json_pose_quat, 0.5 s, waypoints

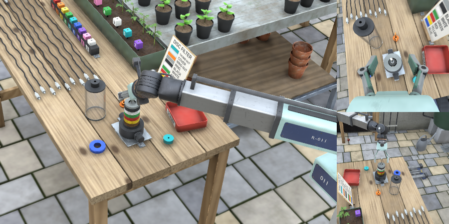R 516 -651 176, -13 -66 -74, -98 19 0, 78. Base. Camera 1253 625 1421, -43 -61 -67, -85 52 7
{"arm": {"position": [0.516, -0.651, 0.176], "rotation": [0.281, 0.594, -0.718, 0.230], "gripper": 0.078}, "base": [0.000, 0.000, 0.000]}

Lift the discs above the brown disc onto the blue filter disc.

{"arm": {"position": [0.528, -0.615, 0.093], "rotation": [0.407, 0.522, -0.681, 0.313]}}
